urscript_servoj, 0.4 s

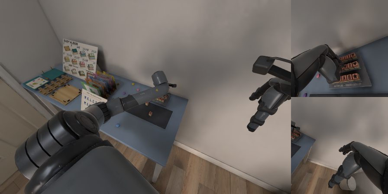R joints 94 67 -55 120 -99 94 -107, 441 -52 382, 0 0 -100, 100 0 0, 96, tips 17 -13 122, 29 106 123, 6 107 125, -18 107 121. L joints 21 43 -24 94 16 -76 61, 630 358 62, -1 0 -100, -85 -53 1, 0, tips 23 -43 81, 23 -47 124, 6 -44 75, -13 -40 67. Torso joints 665. Camera 112 53 621, 53 45 -72, 65 -76 0
servoj([1.6367, 1.1728, -0.9653, 2.0981, -1.7289, 1.6449, -1.8672]) # right
rq_move(0) # right
set_thumb([0.017, -0.013, 0.122]) # right
set_index([0.029, 0.106, 0.123]) # right
set_middle([0.006, 0.107, 0.125]) # right
set_ring([-0.018, 0.107, 0.121]) # right
servoj([0.3697, 0.7483, -0.4273, 1.6360, 0.2829, -1.3324, 1.0592]) # left
rq_move(255) # left
set_thumb([0.023, -0.043, 0.081]) # left
set_index([0.023, -0.047, 0.124]) # left
set_middle([0.006, -0.044, 0.075]) # left
set_ring([-0.013, -0.040, 0.067]) # left
set_torso([0.665])

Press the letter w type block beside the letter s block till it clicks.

servoj([1.6358, 1.1713, -0.9667, 2.0953, -1.7304, 1.6436, -1.8687]) # right
servoj([0.3606, 0.7324, -0.4425, 1.6107, 0.2625, -1.3037, 1.0708]) # left
set_thumb([0.023, -0.044, 0.081]) # left
set_index([0.024, -0.048, 0.124]) # left
